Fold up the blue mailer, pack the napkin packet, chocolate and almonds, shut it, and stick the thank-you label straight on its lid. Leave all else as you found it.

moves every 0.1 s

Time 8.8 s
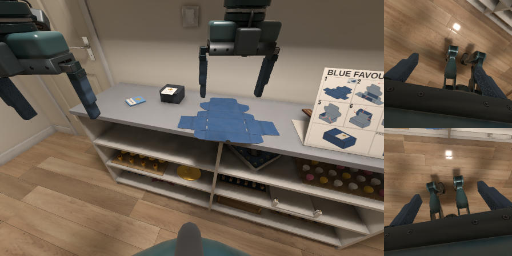C539 R521535323499600501600501501110e585493288 L440537306500600500600500501110e390487250

hold
R500497500 L500497500
R500491500e500491500 L500491500e500491500
R500482500e500482500 L500482500e500482500
R500476500e500477500 L500476500e500477500
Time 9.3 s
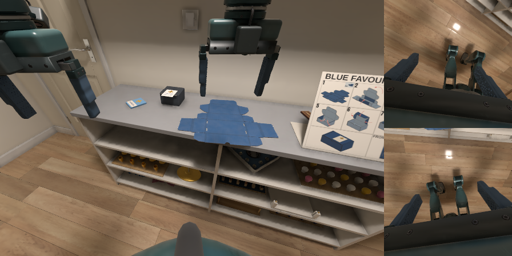C539 R521534323499600501600501501110e585494288 L440537306500600500600500501110e390488250

R500473500e499477500 L500473500e501477500
R500476500e499478500 L500476500e501478500
R500479500e500479500 L500479500e500479500
R500482500e500480500 L500482500e500480500
R500487500e501481501 L500487500e499481501
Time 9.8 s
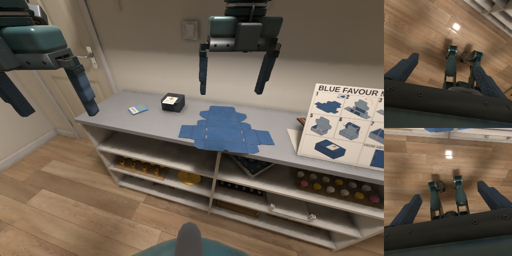C539 R521534323499600501600501501110e585494288 L440536306501600500600499501110e390488249

hold
R500499500 L500499500
hold
hold
hold
B502500499
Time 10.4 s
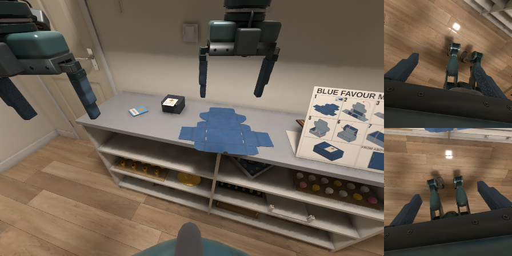C539 R521535323499600501600501501110e585493288 L440537306500600500600500501110e390487250

B509499497
B521497492
B535494487
B547492483
B555490480
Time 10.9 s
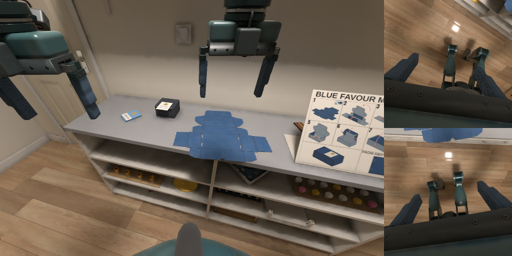C539 R521535323499600501600501501110e585493288 L440537306501600501600499501110e390487250

B561489478
B563489477
B562490477
B557490479
B550491482
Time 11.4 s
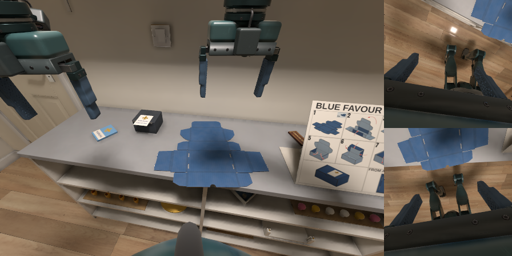C539 R521535323499600500600501501110e586493287 L440537306500600500600500501110e390487249

B541493485
B529496489
B515498494
hold
hold
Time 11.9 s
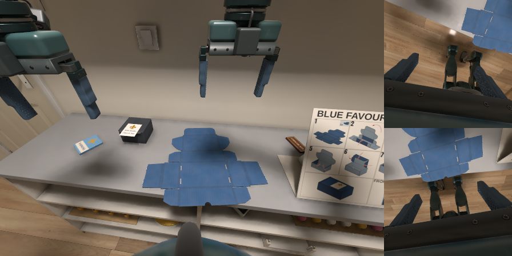C539 R521535323499600500600501501110e585493288 L440537306500600500600500501110e390487249

hold
hold
hold
hold
hold
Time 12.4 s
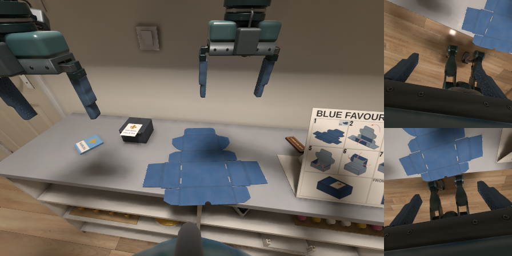C539 R521535323499600501600501501110e585493288 L440537306500600500600500501110e390487250

B499498500
B495492501
B491483502
B487475503
B485471503
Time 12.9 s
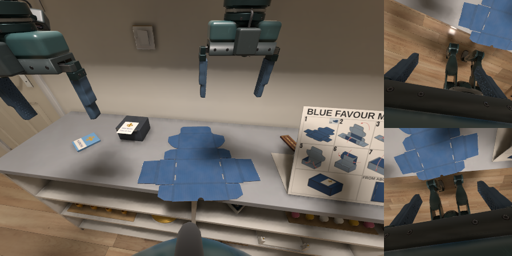C539 R521535323500600500600500501110e584493288 L440537306501600500600499501110e388487250

B484472503
B486476502
B490482502
B495491501
hold
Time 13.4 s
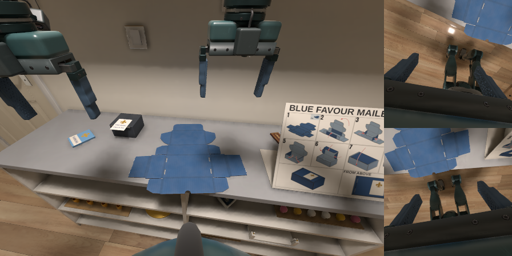C539 R521535323499600501600501501110e585493288 L440537306500600500600500501110e389487250

hold
hold
hold
hold
hold
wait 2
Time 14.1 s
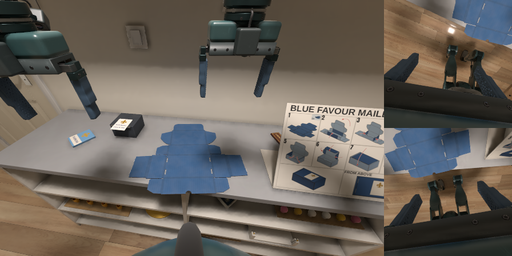C539 R521535323499600501600501501110e585493288 L440537306500600500600500501110e390487250

L497499501501499499500
L494498502502497498500
L490496502502495497500
L486495503503493496500e492505488
L482495504504492495500e490507484
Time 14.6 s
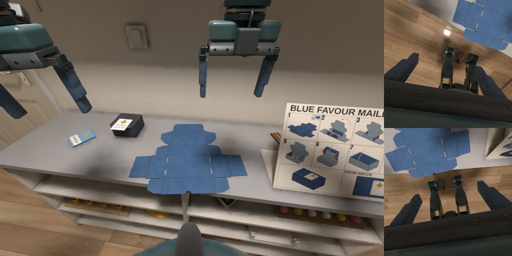C539 R521535323499600501600501501110e585493288 L435536307506600505599494509110e386489246

L479494504505491494500e487511482
L476494504506489492500e484515481
L474495505506488491500e482519480
L472497505506487490500e482523480
L471499505506487488500e482526480
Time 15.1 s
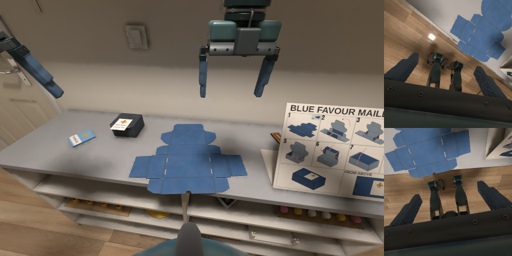C539 R521535323499600500600501501110e585493288 L421533310520596518593476528110e378498236

L471501505506487487500e481531482
L473504506506488486500e481535485
L476508508505489484500e482539489
L480511510505490483500e484542492
L486514513504491483500
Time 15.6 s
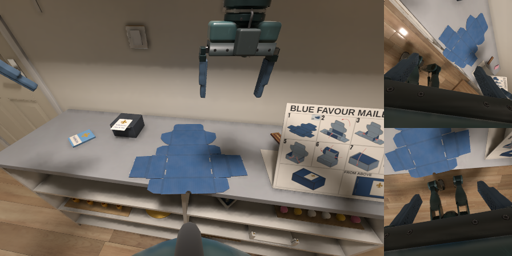C539 R521535323499600501600501501110e586493288 L409536313539586532576450541110e368518229

L492516516503493483500
L500517519502496483500
L508518523501498484500e495541520
Re500500500 L517519526500501486500e499541528
L525522528499504488500e502539535
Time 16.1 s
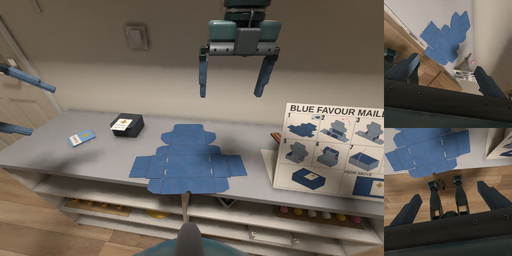C539 R521535323499600501600501501110e586493288 L411546325563569537554428543110e365541237

L534522530499507491500e507534543
L538525528497509495500e511526546
L540525525496511499500e513515544
L542526522496513503500e516509545
L543527520497514506500e519504545
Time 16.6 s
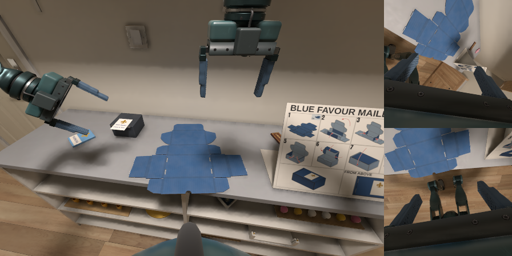C539 R521535323500600501600500501110e585493288 L432559339571568519559428537110e371553261

L542526517497515509500e521498543
L539524513498515512500e522492540
L536521511499514514500e523488537
L533518509500513515500e525483536
L528515508500512516500e526481533
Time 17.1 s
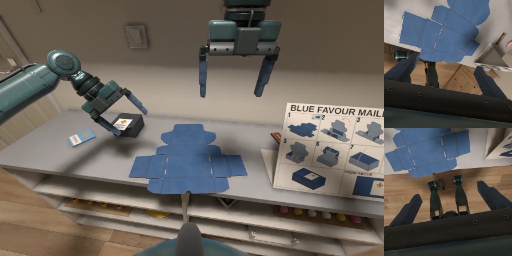C539 R521535323500600501600500501110e585493288 L452571346555584499582446520110e383548283

L523513508501512517500e526478529
Re500499501 L517511508502511518500e525477524
L512508507503509517500e524478521
L508506507503508517500e522478516
L505503508503507516500e521477513
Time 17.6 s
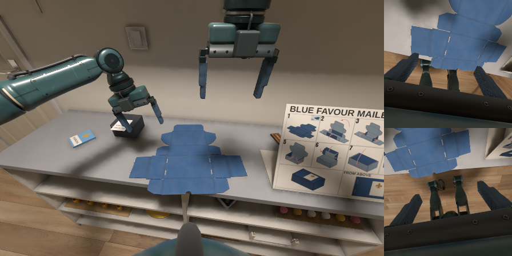C539 R521535323499600501600501501110e586493288 L460576350525597495597475503110e396537296

L502501508503505515500e520479511
L501498507503504513500e517481508
L499499506503504511500e514485506
L498498505502503509500e512486504
L498498504502502508500
